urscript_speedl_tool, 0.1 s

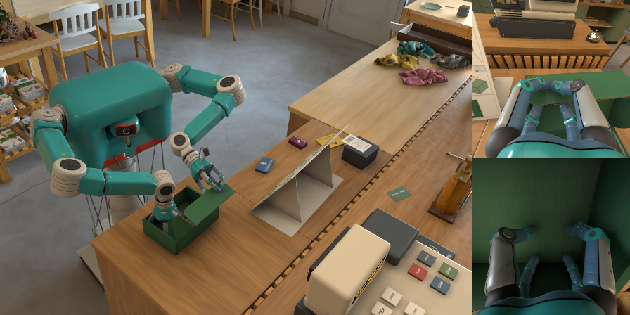R -188 1158 1016, 0 100 0, -99 0 -13, 62, tips 0 -38 123, 38 0 123, 0 38 123, -38 0 123. L -4 964 1016, 66 34 -68, -30 -71 -64, 3, tips 0 8 120, 10 0 121, 0 -8 121, -8 0 121. Base. Camera 1973, 3 63 78, 100 -5 0

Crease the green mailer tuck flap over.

speedl(in_tool([0.000, 0.000, 0.000, 0.00, 0.00, 0.00]), a=5) # right
rq_move(129) # right
set_thumb([0.000, 0.000, 0.000]) # right
set_index([0.000, 0.000, 0.000]) # right
set_middle([0.000, 0.000, 0.000]) # right
set_ring([0.000, 0.000, 0.000]) # right
speedl(in_tool([0.024, 0.043, -0.080, 0.42, -0.32, -0.04]), a=5) # left
rq_move(242) # left
set_thumb([0.000, 0.021, 0.011]) # left
set_index([0.022, 0.000, 0.002]) # left
set_middle([0.000, -0.017, 0.004]) # left
set_ring([-0.015, 0.000, 0.005]) # left
set_base([0.000, 0.000, 0.00])
